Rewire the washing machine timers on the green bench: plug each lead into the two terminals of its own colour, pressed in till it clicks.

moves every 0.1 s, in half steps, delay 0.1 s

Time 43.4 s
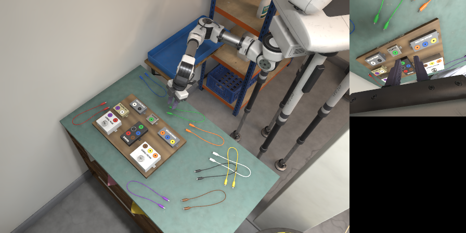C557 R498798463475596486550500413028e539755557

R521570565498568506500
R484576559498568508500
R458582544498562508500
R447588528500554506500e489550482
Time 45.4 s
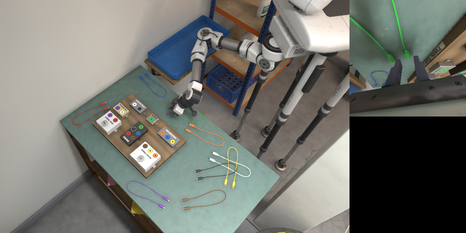C557 R493840481447583518468500405028e542775558

R500508500507498520500
R498508500507498520500
R500508500505498514500
R500510500
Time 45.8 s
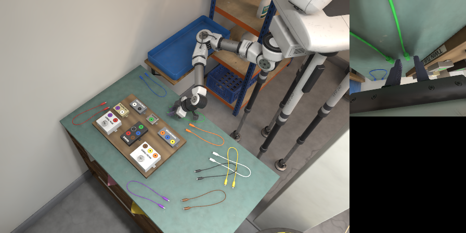C557 R493842481435573521470500405028e541775556

R500512500500500502500
R500512498
R500512498
R500500500
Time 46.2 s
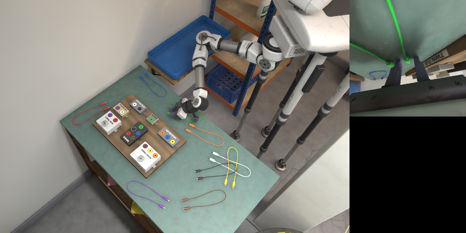C557 R493844481432570521470500405028e541777555

hold
hold
hold
hold
hold
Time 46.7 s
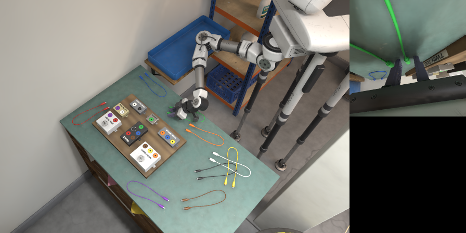C557 R493844481432571521470500405028e540776555

R502502500
R502502500500500500472
hold
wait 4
R500500498
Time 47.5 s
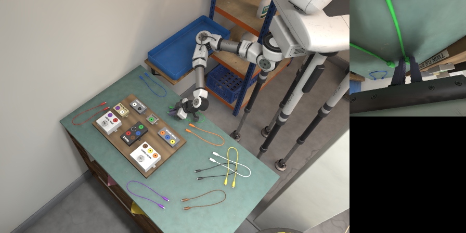C557 R494844481432570521470500405011e540776555

R500490498
R500474500
R500446502498506496500e490448496
R496422502498514494500e483432487
